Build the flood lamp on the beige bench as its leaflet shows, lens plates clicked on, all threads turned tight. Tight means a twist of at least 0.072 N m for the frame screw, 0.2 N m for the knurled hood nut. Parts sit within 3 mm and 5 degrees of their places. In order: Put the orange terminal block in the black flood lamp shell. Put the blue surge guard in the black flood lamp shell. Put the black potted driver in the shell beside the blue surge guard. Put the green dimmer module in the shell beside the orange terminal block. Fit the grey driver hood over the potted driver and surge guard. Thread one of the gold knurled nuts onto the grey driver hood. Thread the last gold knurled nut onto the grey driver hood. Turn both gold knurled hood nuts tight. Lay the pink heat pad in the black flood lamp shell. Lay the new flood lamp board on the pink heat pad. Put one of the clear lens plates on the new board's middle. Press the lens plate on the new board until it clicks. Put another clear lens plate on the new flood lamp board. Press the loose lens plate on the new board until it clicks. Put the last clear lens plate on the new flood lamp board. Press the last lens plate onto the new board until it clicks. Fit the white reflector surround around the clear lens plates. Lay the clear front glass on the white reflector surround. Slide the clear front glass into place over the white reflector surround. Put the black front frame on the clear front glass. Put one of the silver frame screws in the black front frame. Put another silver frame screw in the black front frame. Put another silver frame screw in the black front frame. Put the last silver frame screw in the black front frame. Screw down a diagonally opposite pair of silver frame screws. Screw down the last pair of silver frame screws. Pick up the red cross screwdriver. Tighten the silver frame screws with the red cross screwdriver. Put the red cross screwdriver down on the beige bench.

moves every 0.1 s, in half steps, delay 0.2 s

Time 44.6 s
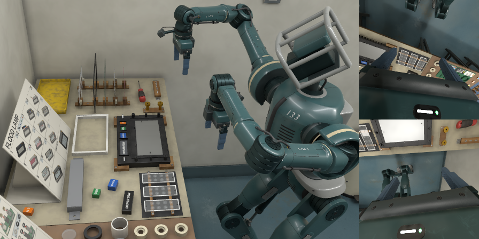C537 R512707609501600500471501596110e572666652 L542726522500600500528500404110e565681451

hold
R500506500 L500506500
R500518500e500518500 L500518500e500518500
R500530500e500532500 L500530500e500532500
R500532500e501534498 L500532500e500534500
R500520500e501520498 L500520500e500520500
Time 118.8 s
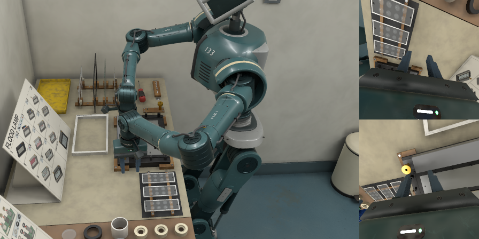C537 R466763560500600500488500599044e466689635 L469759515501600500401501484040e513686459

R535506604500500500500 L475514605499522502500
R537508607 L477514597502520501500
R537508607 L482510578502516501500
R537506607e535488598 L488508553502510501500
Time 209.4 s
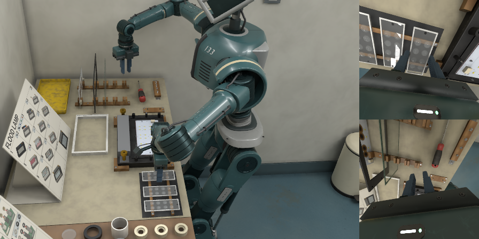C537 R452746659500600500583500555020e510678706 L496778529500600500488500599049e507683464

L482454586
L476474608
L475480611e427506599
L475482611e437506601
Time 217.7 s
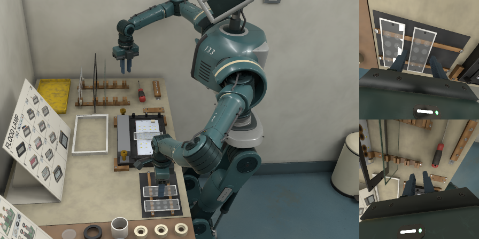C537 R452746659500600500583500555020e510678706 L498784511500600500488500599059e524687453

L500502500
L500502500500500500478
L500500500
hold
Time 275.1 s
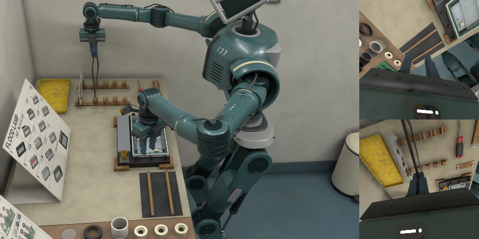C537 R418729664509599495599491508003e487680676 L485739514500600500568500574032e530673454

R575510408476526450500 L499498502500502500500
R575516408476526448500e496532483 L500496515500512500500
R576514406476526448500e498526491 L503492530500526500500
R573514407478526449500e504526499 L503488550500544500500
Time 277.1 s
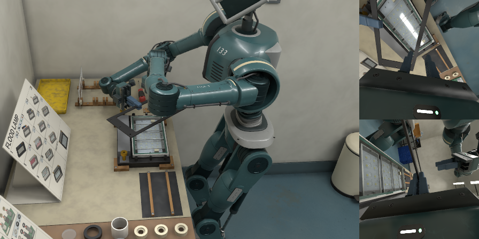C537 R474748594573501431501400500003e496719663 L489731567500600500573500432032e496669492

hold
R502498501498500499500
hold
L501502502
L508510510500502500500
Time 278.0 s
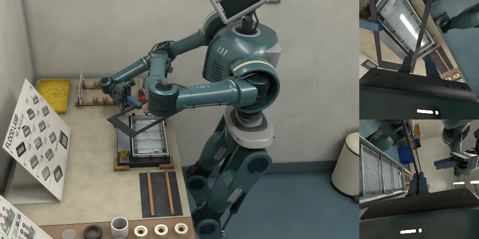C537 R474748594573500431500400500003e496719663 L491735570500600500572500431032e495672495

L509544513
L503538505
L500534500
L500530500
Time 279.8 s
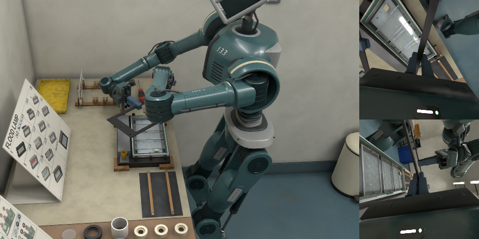C537 R474748594573500431500400500004e496719663 L494751574500600502572501430014e494680499

R500500500
hold
R492500506
R480500520
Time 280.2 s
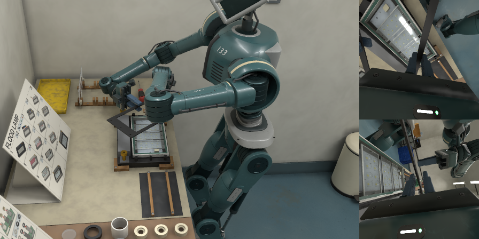C537 R474748594573500431500400500020e496719663 L494751574500600501572501430014e494680499

R473500526
R477500525499498502500
R484500521
R487502519499498504500e486486490
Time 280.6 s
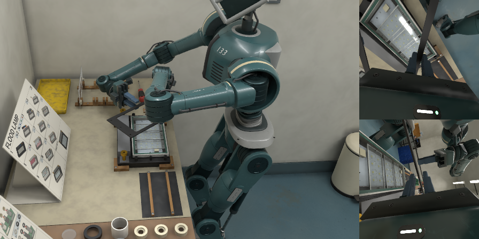C537 R469748598573500432501400500020e494718660 L494751574500600501572501430014e493680499

R487502519e486484492
R488500513498498501500e482478489
R490500514498498501500e474466487
R488502522497498510500e470452490
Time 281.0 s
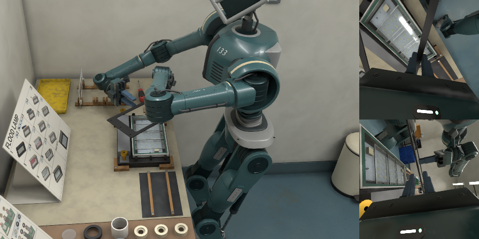C537 R466748602574501433502400502020e491714658 L494751574500600501572501430014e493680499

R498512547494490531500e482454514 L502504507500488500500
R514524568485480556500e502470548 L505512514500474500500
R528534582481472572500e520474582 L510522523500458500500
R532536583479470581500 L513530530500444500500
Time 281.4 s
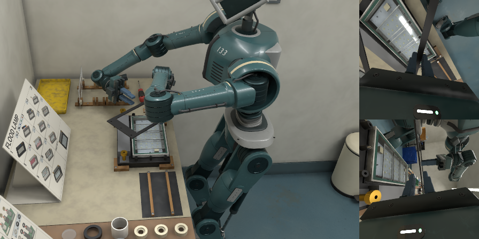C537 R467752613577516439529405511020e487706661 L495752576500600501580500440014e493681501

R534534583478468585500 L517538537500428500500
R532534585478468585500 L516542541500420500500
R532534585479464581500 L517546539500424500500
R532534585480460577500 L514548533500436500500
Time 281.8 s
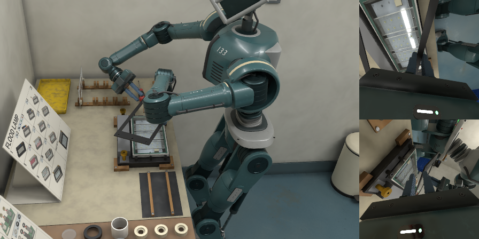C537 R473758628571549449568434532021e497698683 L498759583501600500598499481014e492689508

R532534585483452574500 L508544518500460500500
R531532587489446567500 L504538509500484500500
R528526577496444555500 L499524502
R523522564502448542500 L500510500
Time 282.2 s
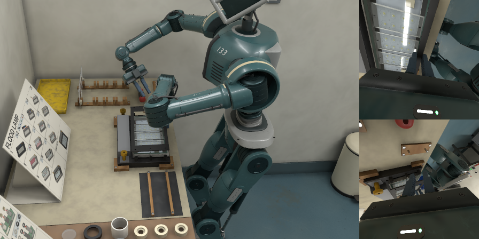C537 R480766648550579463573485567020e512692699 L500770587502600500599498512014e493697513

R517516548505460528500
R512510532504472517500
R506504516502486509500
hold
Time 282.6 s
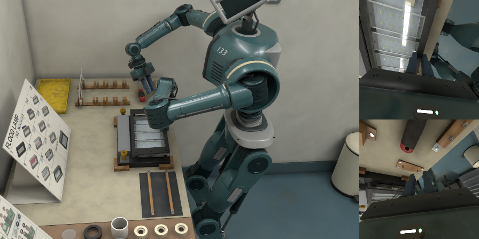C537 R483769657542588477555496584020e519689704 L500770587502600500599498512014e494697513

hold
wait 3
L500496500
hold
hold
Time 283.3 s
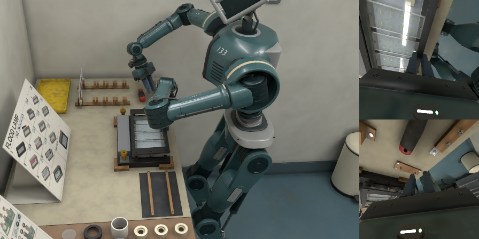C537 R484769657541588477555496584020e520688705 L500770587502600500599498512014e494697513

hold
L499504502501500504500
L499510502500500508500
L502512501500500508500
L500512500500500508500
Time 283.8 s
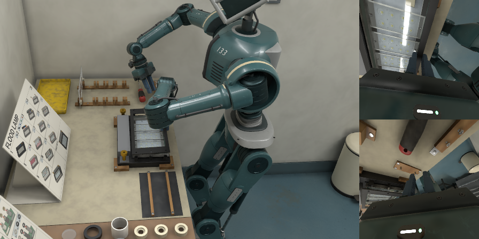C537 R483769657541588477555496584020e520688705 L500770587500600501599500512014e494698514

L498510499
L500510500
L500510500
L500508500
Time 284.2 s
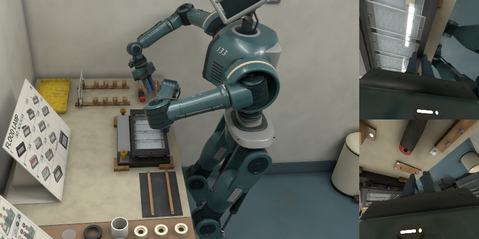C537 R483769657541588477555496584020e520688705 L500773587496600501599504512014e494699514

L500504500
hold
L500500500
hold
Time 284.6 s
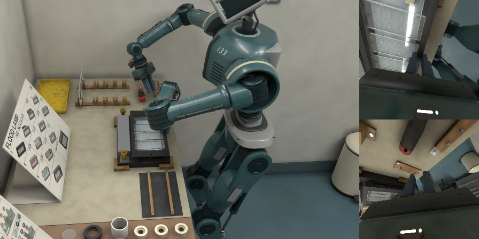C537 R484769657541588477555496584020e520688705 L500775587496600501599504512014e494699514

L500498500501500502510
L500498500501500502509
hold
hold
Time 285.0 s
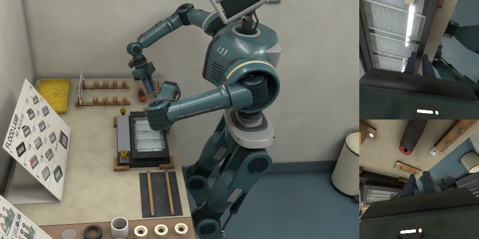C537 R484769657541588477555496584020e520688705 L500774587495600501599505512023e494699514

R499502502499498502500 L500498500
R503504511500492506500 L500484500
R507506522503482513500 L502466494500498500500
R511510536505470522500 L495460470501492498497
R517516548507458529500 L488462441499484498500
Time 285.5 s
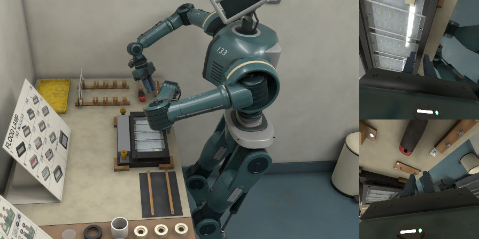C537 R484770659540589479552498586020e521688706 L500772587495600501599505512023e494698513

R519520561507448537500 L482472419501478498500e510472420
R520520567508442541500 L478482408501476498500e519474410
R519516563506446539500 L478488401501476498500e529476404
R516514552506454533500 L478488399501476498500
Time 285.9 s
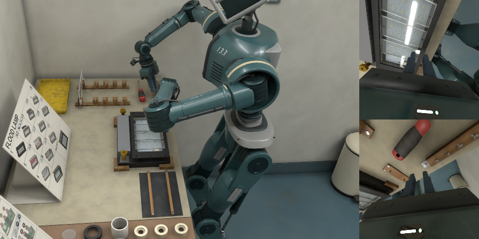C537 R487773669523597492522503597020e532683710 L498765574496600501597504523020e496692498

R511510538504466524500 L478488401500474500500
R508506525504476516500 L477488403498474499500
R505504514502488509500 L478488408499476498500
L481488414501478498500
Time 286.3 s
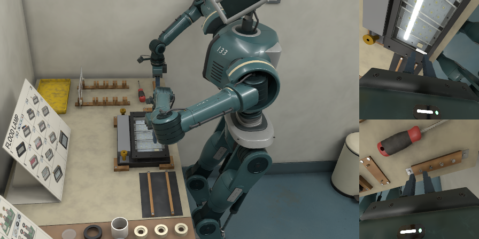C537 R490776680501600500490500599020e541677713 L492763551496600500590503543020e505688479

L484492434500484500500
L489494454500488500500
L494498476
hold
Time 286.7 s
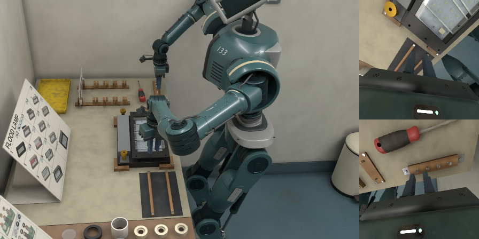C537 R490776680500600500488500599020e542677713 L489761538497600500585502553020e514685468

L500500500498500499500
hold
hold
R495514495 L495498480500494500500
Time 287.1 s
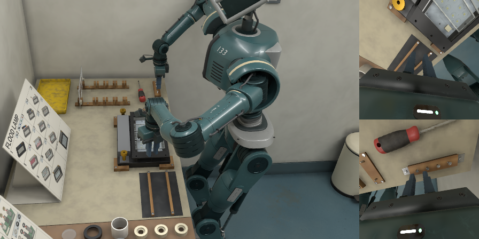C537 R490776680500600500489500599020e542677713 L489761536497600500584502555020e514685467

R492528492 L489494456501488498500
R496534493 L484492428501482498500
R499530498 L480490410501478498500e556478452
R501518498 L477488397501474498500
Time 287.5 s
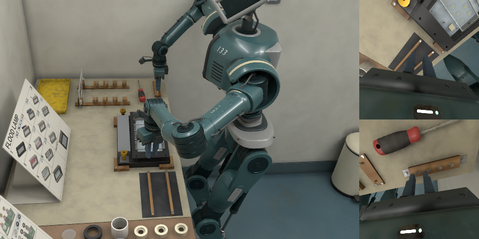C537 R489780679500600500489500599020e539679712 L487760530498600500581502559020e519684462

R500506500502500501480 L476486395501472498500
L476486395501472498500
R500500500 L477488403500476500500
L481490423500480500500
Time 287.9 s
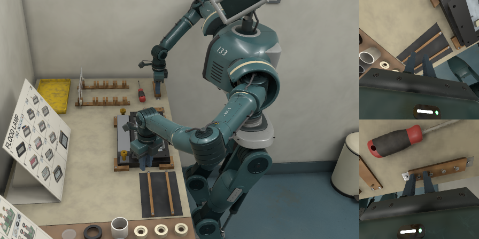C537 R489783679500600501489499599011e538681712 L482757506500600500566500575020e532680454

L487494447500486500500
L494498474
L498500491
hold
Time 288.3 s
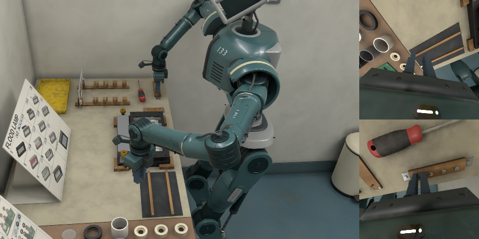C537 R489783679500600501489499599008e538681712 L479756494500600500558500581020e538679451

L500500500
hold
hold
R500482500
R499462496498498499500
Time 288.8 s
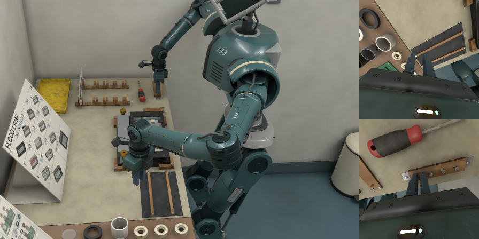C537 R489783679500600501489499599008e538681712 L479756494500600500558500581020e538679451

R503452474500496500500
R505454448500492500500
R506456419500488500500
R508460405500484500500
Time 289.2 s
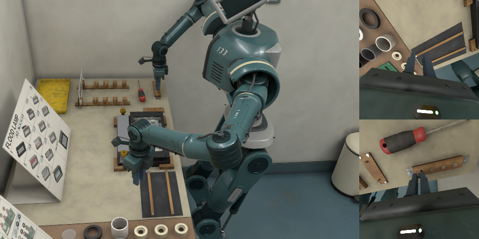C537 R490775674500600500486500599008e540679713 L479756494500600500558500581020e538679451

R510464397500482500500
R510464397500484500500e444520484
R509466393498484499500
R509468393498484499500
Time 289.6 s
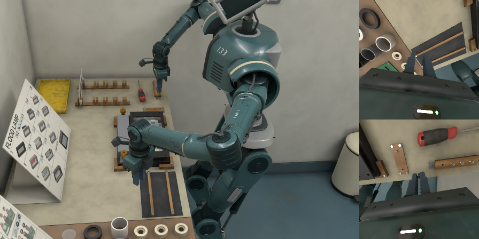C537 R492766653500600501474499597008e532682710 L479756494500600500558500581020e538679451

R512476391501482498500
R511484393500482500500
R510488391500482500500
R510490391498482499500e408534423
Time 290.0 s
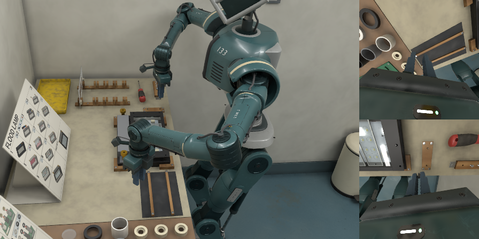C537 R494761631500600501462499593008e515690702 L479756494500600500558500581020e538679451

R510490389498482499500
R510490389500482500500
R512488389500484500500
R512488389498482499500
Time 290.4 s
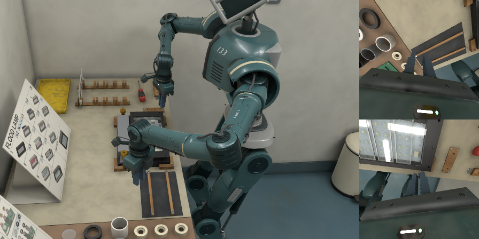C537 R497758606499600501449499586008e497697684 L479756494500600500558500581020e538679451

R512490391498482499500
R510490389500482500500e453512385
R510496389500482500500e462504383
R510504391498482499500
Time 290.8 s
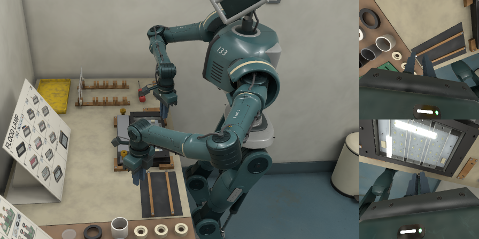C537 R499757586500600500440499580008e485701660 L479756494500600500558500581020e538679451

R511516393498482499500
R511524395498484499500
R510532399500484500500
R508534411500486500500
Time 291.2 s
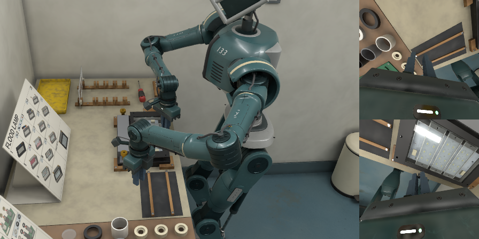C537 R502759564500600500430500572008e482704637 L479756494500600500558500581020e538679451

R506538444498490501500
R502538476
R500526494
R498510499500500500500
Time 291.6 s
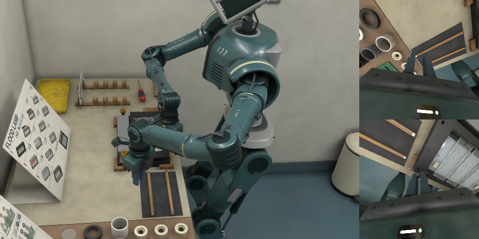C537 R503767551500600500425500567008e485707624 L479756494500600500558500581020e538679451

hold
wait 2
R499504498
R497508495
hold
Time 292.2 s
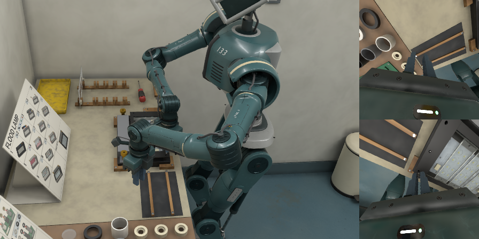C537 R503768551500600500425500567008e485708624 L479756494500600500558500581020e538679451

R498502499
hold
R500500500
hold
R500504500
